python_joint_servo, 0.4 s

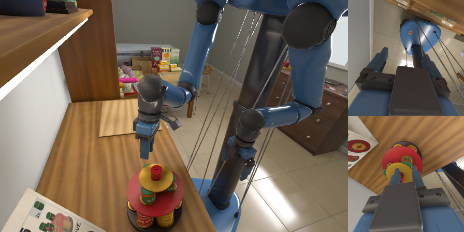R joints -38 27 93 0 -113 77, 486 102 229, 10 7 -99, -62 -78 -12, 32. L joints 0 -46 143 0 -97 0, 166 216 131, 0 0 -100, 0 -100 0, 94. Torso joints 807. Base. Camera 629 516 645, -42 -74 -53, -89 45 8
right.servo_j([-0.666, 0.464, 1.632, -0.003, -1.975, 1.341])
right.gripper.move(0.032)
left.servo_j([0.006, -0.801, 2.494, 0.001, -1.693, -0.004])
left.gripper.move(0.094)
torso.move(0.807)
base.move(0.000, 0.000, 0.000)

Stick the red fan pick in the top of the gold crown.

right.servo_j([-0.525, 0.266, 1.929, -0.014, -1.974, 0.917])
left.servo_j([0.005, -0.801, 2.494, 0.000, -1.693, -0.003])
